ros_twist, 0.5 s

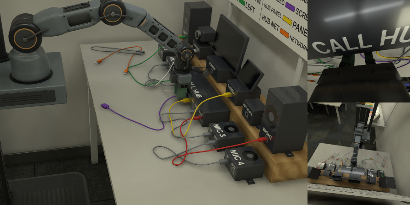R 649 -30 37, -1 -1 -100, -1 -100 1, 27. Base. Camera 131 -1450 889, 24 82 -51, 97 -25 4

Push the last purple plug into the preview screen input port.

twist: {linear: {x: -0.007, y: 0.000, z: 0.033}, angular: {x: 0.00, y: 0.00, z: 0.01}}
gripper: {position: 0.030}
cmd_vel: {linear: {x: 0.000, y: 0.000}, angular: {z: 0.000}}
